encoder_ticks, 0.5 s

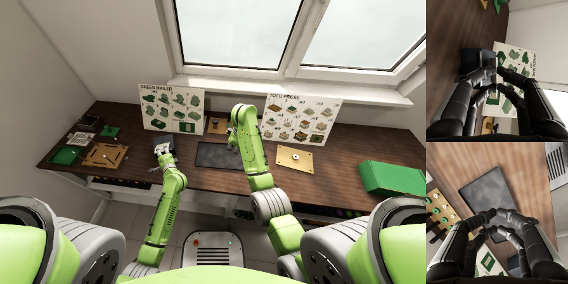R joints -12 -11 68 58 123 142 -14, 520 -113 175, 11 0 -99, -86 51 -9, 0, tips 18 -7 146, 18 6 146, -18 7 146, -18 -6 146. L joints -11 -30 25 99 108 54 44, 527 269 136, 82 47 -33, 33 8 94, 0, tips 19 5 146, 18 -7 146, -18 -6 146, -18 6 146. Torso joints 763. Base. Head 0 54. Camera 105 0 800, 59 0 -81, 0 -100 0
1915,1928,2825,2710,3450,3663,1892,0,18,-7,146,18,6,146,-18,7,146,-18,-6,146,1925,1704,2335,3177,3274,2660,2550,0,19,5,146,18,-7,146,-18,-6,146,-18,6,146,763,0,0,2048,2047,2663

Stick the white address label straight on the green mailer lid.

1913,1937,2824,2700,3455,3655,1870,0,18,-4,145,18,2,145,-18,3,144,-18,-3,144,1699,1641,2359,3249,3130,2890,2558,0,19,0,144,18,0,143,-18,3,142,-18,-4,142,763,0,0,2048,2047,2663
